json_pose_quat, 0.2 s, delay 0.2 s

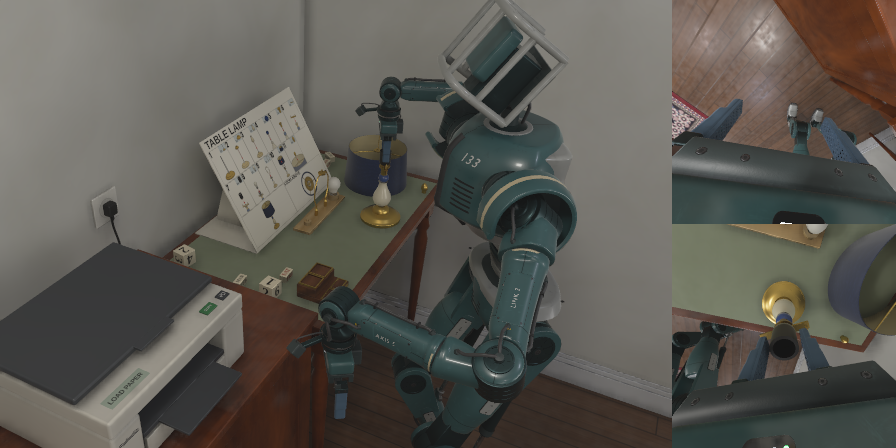R 149 -579 949, 0 0 -100, -14 -99 0, 43. L 418 302 879, 0 1 -100, 0 -100 -1, 110. Base. Camera 586 1262 1885, -13 -83 -54, -99 13 4
{"right": {"position": [0.149, -0.579, 0.949], "rotation": [0.002, 0.997, -0.071, -0.002], "gripper": 0.043}, "left": {"position": [0.418, 0.302, 0.879], "rotation": [0.003, -1.000, 0.000, 0.001], "gripper": 0.110}, "base": [0.000, 0.000, 0.000]}

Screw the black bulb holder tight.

{"right": {"rotation": [-0.001, 0.923, 0.386, -0.003]}, "left": {"position": [0.418, 0.301, 0.880]}}
